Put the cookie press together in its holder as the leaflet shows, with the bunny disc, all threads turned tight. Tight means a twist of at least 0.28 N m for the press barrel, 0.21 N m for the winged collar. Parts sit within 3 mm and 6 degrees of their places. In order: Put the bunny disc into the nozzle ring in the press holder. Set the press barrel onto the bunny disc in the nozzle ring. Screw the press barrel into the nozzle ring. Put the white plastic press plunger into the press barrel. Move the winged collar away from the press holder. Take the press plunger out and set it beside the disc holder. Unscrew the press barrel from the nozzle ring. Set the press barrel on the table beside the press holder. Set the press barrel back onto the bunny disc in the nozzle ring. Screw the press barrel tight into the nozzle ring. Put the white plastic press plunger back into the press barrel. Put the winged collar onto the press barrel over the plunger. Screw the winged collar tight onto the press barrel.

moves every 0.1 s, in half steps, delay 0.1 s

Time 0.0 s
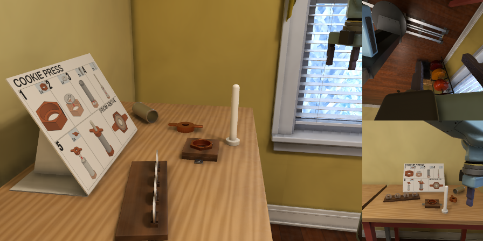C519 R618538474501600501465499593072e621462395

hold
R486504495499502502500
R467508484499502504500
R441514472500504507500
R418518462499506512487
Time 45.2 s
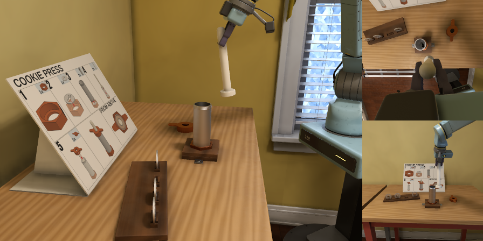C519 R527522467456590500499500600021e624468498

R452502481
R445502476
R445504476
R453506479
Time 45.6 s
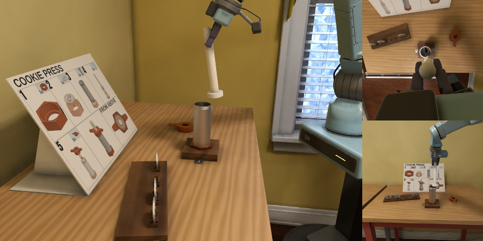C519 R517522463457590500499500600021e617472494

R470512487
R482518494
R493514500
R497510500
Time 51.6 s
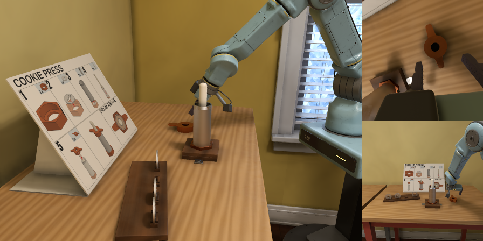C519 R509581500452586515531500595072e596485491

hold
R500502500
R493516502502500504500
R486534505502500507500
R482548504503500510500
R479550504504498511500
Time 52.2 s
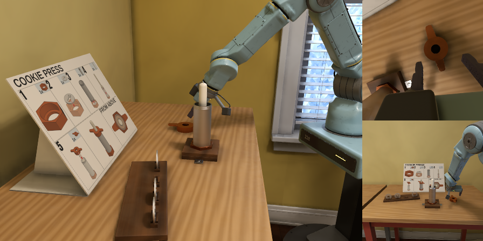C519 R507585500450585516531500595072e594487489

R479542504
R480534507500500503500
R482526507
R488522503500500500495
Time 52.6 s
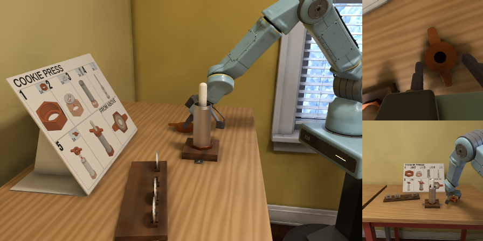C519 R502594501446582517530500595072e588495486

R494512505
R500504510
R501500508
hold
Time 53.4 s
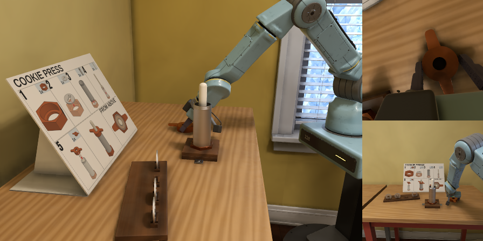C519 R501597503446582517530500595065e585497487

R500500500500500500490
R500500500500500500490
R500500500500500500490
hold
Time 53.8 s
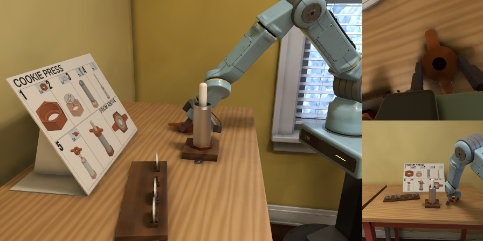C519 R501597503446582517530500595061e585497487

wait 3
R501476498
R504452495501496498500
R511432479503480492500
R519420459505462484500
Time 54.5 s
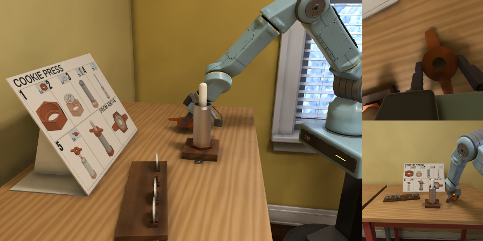C519 R502588501447583515524498597061e590491490

R526408447506450479500
R529400442504442478500
R529396439502438481500
R531394440499438484500
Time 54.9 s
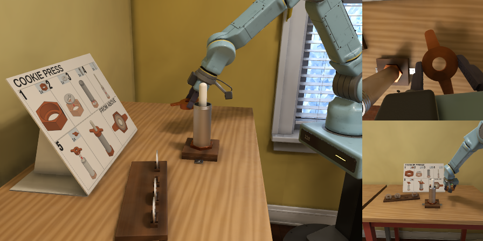C519 R507570490455589500488494599061e596480502

R533396440498436486500
R533394440497430490500
R536404440493424492500
R539420436490420497500
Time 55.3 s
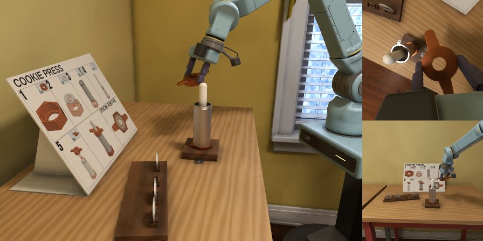C519 R514547478468592480442497581061e602473515

R536450437486418502500
R534482443484422505500
R524508455485438506500
R519520469488456506500e480512513
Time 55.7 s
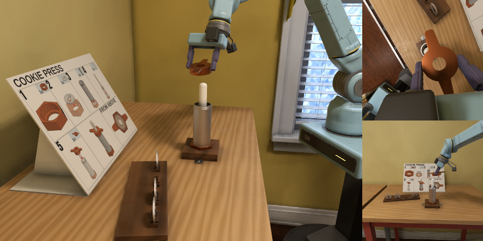C519 R522538465484589457407501536061e601473523

R511516483492478504500
hold
hold
R498518496
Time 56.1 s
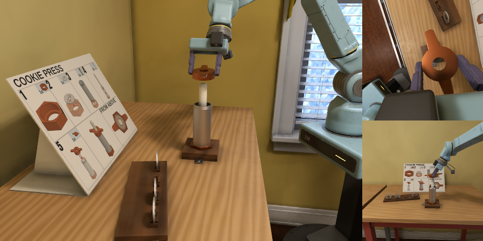C519 R524540462488587452403499522061e599475525

R499534492
R499540494
R501538498
R500542497503500500500
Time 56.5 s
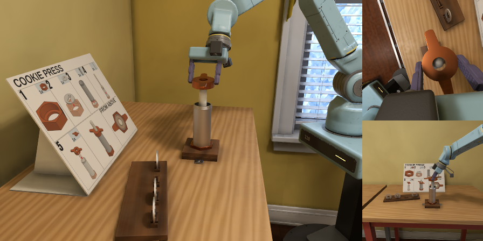C519 R524548461488587452403500522061e596477524

R498544496508500499500
R498540496510500497500
R501534496508500499500
R500526497506500499500
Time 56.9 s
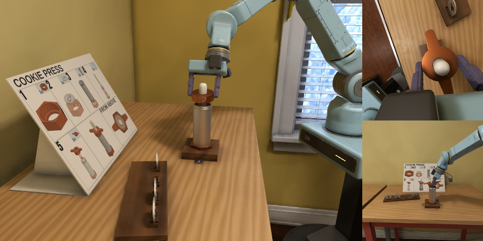C519 R523557460490590457403500522061e593479521

R500514500
R502506507
R503502512
R501502508493500502500
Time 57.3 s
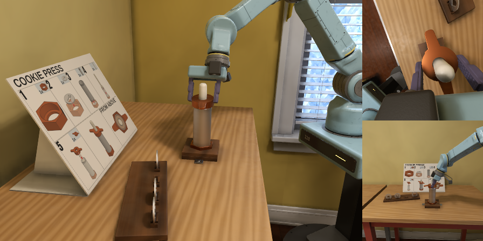C519 R524559461490590458403500522061e592480521

R499502504488500503500
R500504503483500502500
R501504498482500504500
R500504497488502503500
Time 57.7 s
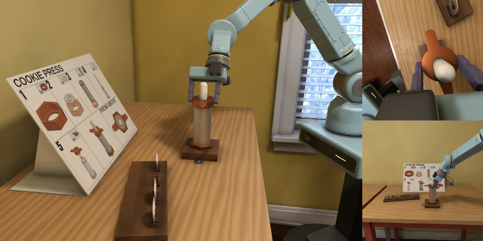C519 R524560462488585449402500522061e592480526

R500504497492502501500
R500506497
R500506500
hold
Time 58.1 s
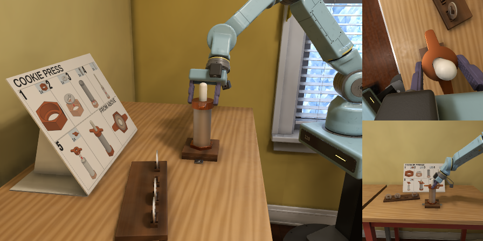C519 R523561461487582444403500523061e590481529

hold
hold
R498500499500504500500
R498502499500512500500
R498502496500518500500
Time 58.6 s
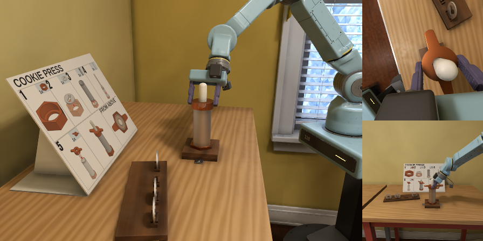C519 R523561461486582445403500525061e590481529

R499502494502520501500
R498502496502522501500
R498500496500518500500
R498500499500510500500
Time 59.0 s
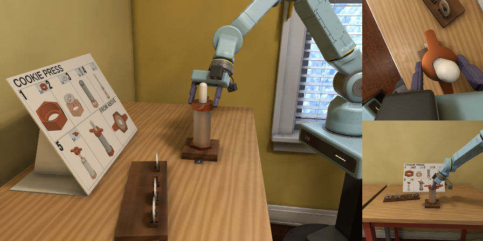C519 R523562460477582448409500541061e593478525

hold
hold
R500486500
R500472500
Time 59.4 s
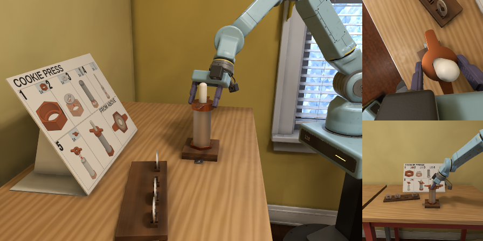C519 R523561460476582448409500542061e594478524

R500460500
R500452500
R500432500
R498416503500502500500
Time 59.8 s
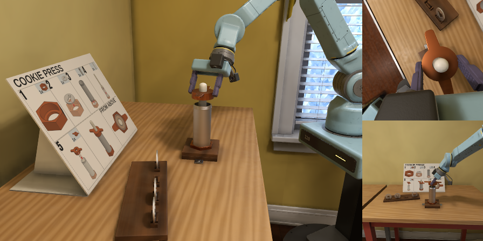C519 R523552460476582448409500542061e597476524

R488426529500506500500
R478450559500510500500
R470486585500514500500
R467520596501514498500
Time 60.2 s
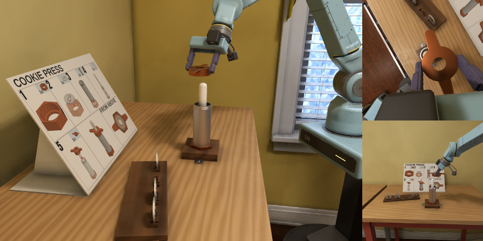C519 R519539471472582451413499549061e604472527

R464544596501516498500
R464558596500516500500
R468566588500514500500
R471572584500514500500
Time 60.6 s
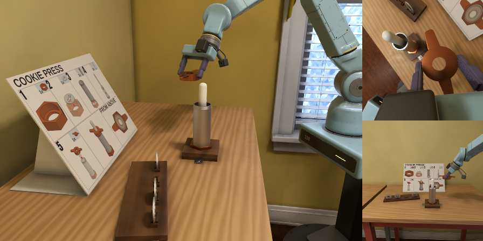C519 R512549489468583454418500557061e601474533

R471578581502514501500
R472578579502514501500
R473578578500514500500
R473578578500514500500
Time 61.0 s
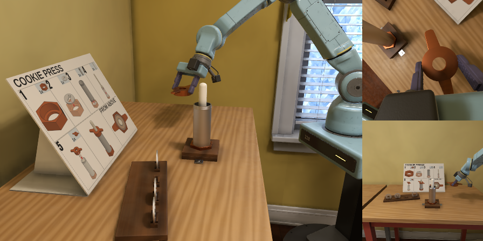C519 R506566507463583457424500565061e593480542

R472580579500512500500
R472580577499512502500
R475570572499512502500
R480562563502512501500
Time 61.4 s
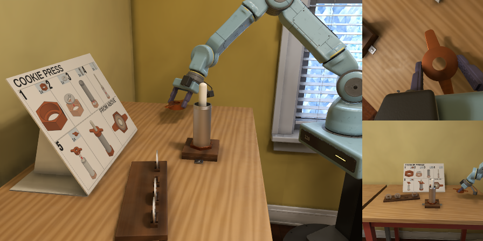C519 R500583524459582460431500572061e585490554

R486554542502508501500
R493548522
R497534508
R499522502
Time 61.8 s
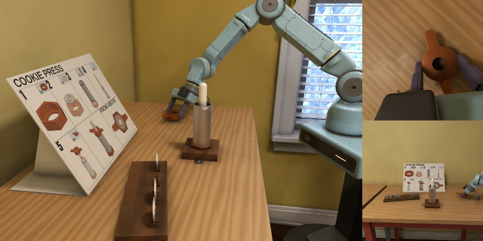C519 R497594532457582463434500575061e580498561

R500512500
R502504501500502500511
hold
hold
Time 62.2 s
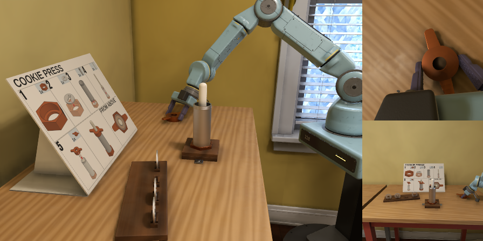C519 R497597532457582463435500576072e579500562

hold
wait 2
R509482502
R518462499
R529444482500506500500
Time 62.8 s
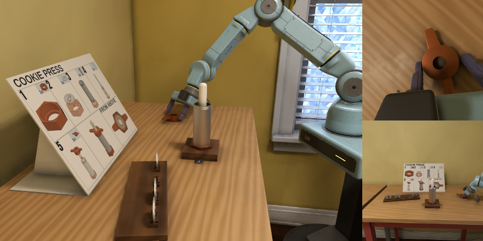C519 R498595532457582463435500576072e580499562

R536438460501512498474
R545440434502518497500
R551448421501522496500
R554450413501524498500
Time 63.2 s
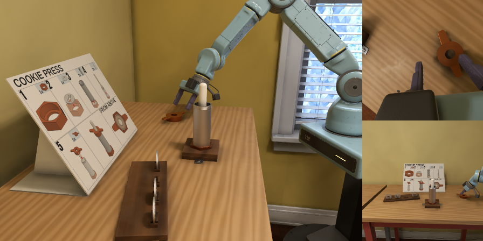C519 R506583524455583467441500581061e588486552

R554450416501524498500
R548454424501522498500
R542460432501520498500e555464419
R537462438500518500500e552472429
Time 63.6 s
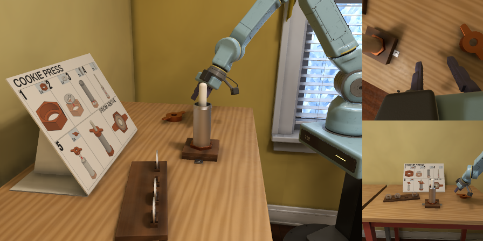C519 R518571504451584477458500591046e603472527

R533468444500516500500e547478435
R527470445500516500500e545484438
R525474448500516500500e542488442
R520476447500516500500e538494444
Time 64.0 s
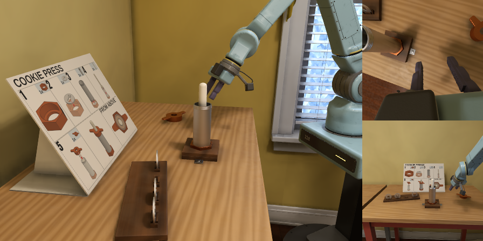C519 R524565493448584483468500595046e611469517

R514476445500516500500e533498444
R511478446502516501500e529500446
R509480439500516503500e525502448
R500484422499520502500e516512437
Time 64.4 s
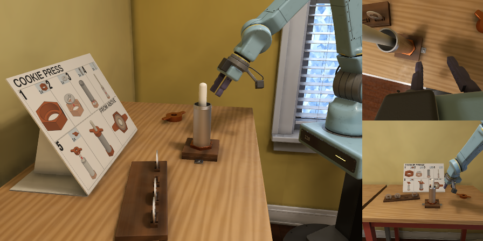C519 R528560482446584489480500598046e618468505

R490486404499524502487e510524422
R477492412499520504500e498530423
R467498432499516504500e486534436
R456506466
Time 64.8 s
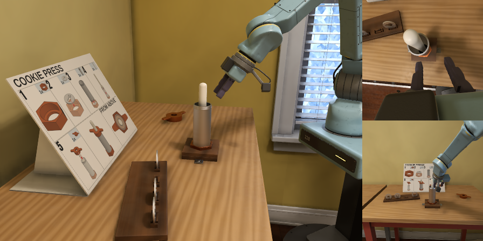C519 R526557463443582497495500600035e620472490

R452508494500504500495
R460506510
R474504511500500500472
R488502509
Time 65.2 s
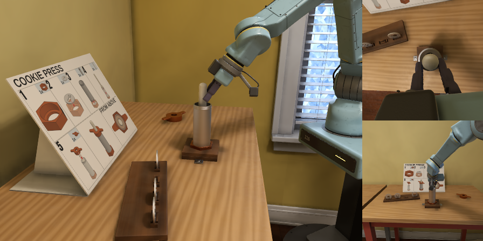C519 R516558460443582500500500600026e612478485

R498500503
hold
hold
hold
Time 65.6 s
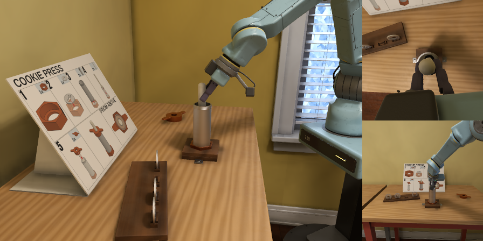C519 R515558461443582500500500600021e612478486

R500480500
R500456500
R500430500
R500416500
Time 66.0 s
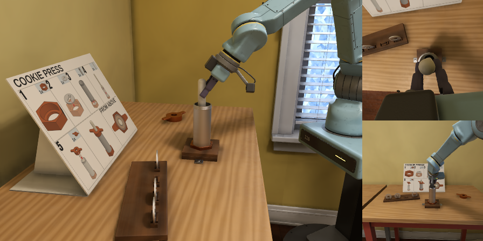C519 R515554461443582500500500600021e613476487

R500410500
R500408500
R498408499
R498410493500498500500
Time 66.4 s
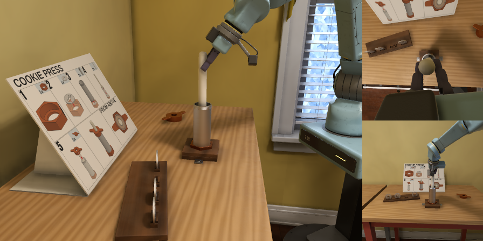C519 R515532461443582500500500600021e618472493

R494428465500490500500
R489458436500482500500
R486508416500480500500
R486554416500478500500
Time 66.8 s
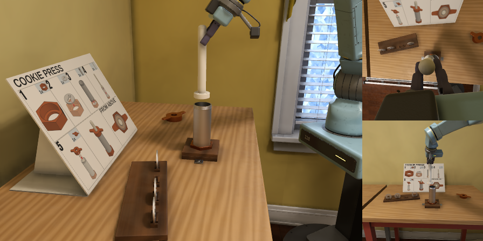C519 R514519454443582496493500600021e616473492

R488582423500480500500
R491592430500482500500
R493596434499482502500
R493596440499484502500
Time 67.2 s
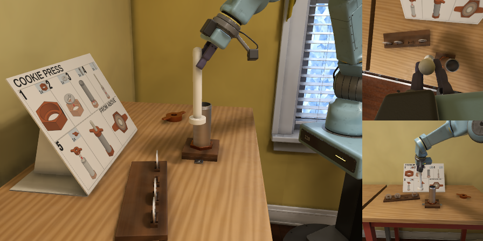C519 R512534437445583488478499598021e609480484

R494592442499484502500
R496580446499486502500
R497566465499490502500
R499554482
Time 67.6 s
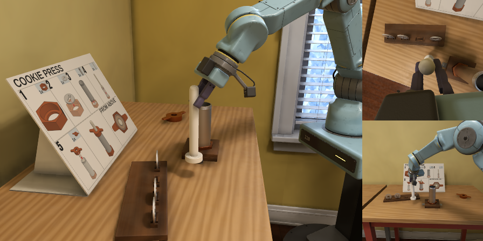C519 R510556423446582480466500594021e602490476

R499538494500498500500
R501524498
R502512501
R500504500500500500525
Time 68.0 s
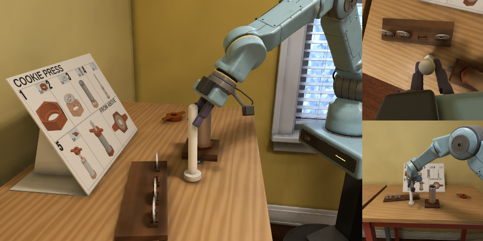C519 R510563421446582479464500593021e601492475

hold
hold
hold
hold
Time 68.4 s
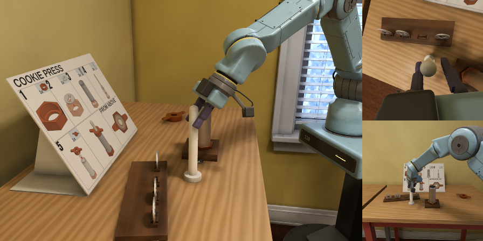C519 R510563421446582479464500593041e600492474

hold
hold
hold
R510482493
R521460489
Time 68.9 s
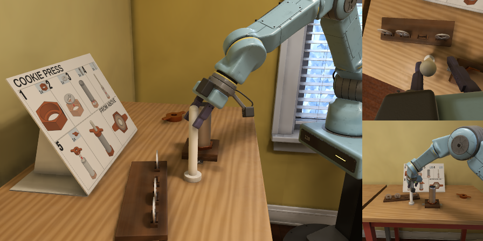C519 R510563421446582479464500593046e600492474

R532434497500502500500
R531420512497508498500
R517426523481536485500
R497446533465566473518
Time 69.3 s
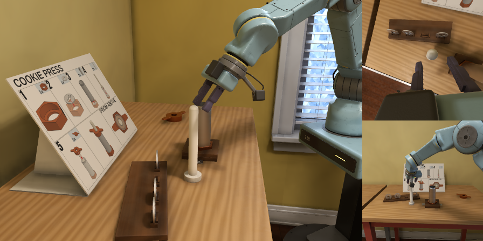C519 R516548422447582480470503595046e608485478

R485466536457584467500
R482472539456590466500
R483482542460590467500
R481490548464590468500
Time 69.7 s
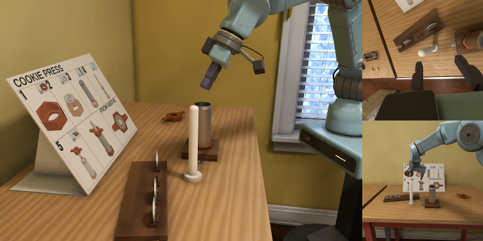C519 R514541429455588484527531591064e607485478

R484496551468592470500
R487498556469596471500
R493504555471596473500
R495510556474596475500
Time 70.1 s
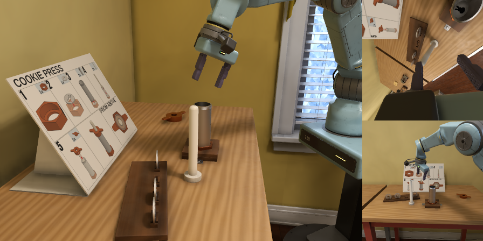C519 R511540442468594489588534532064e603488478

R497516556478598476500
R503522555481598475500
R507526556483600477500
R510526556486600479500
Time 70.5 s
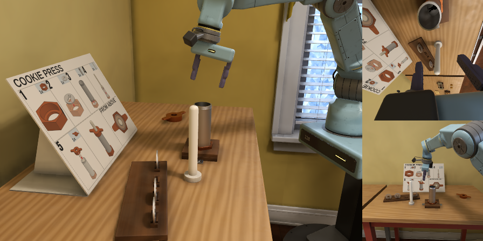C519 R510543452477597493593519467064e601490477

R514530551490600480500
R518534549492602481500
R520538546495602481500
R520540540498598483500
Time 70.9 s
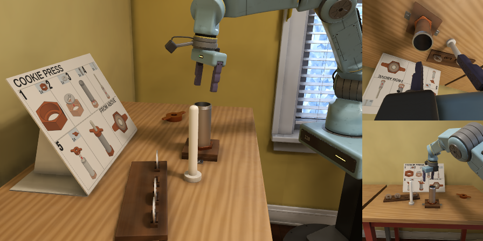C519 R514551465491600497536501407064e600494473

R516542532500582487500
R514542521500560490500e496528472
R509550512502532494500
R502554501501510498492
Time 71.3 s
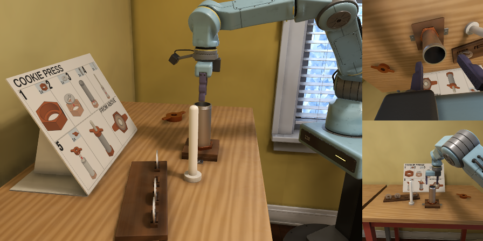C519 R517560471500600500481500402064e599500467

R499542494
R499528489500500500460
R497514490500498500460
R500506497500498500460
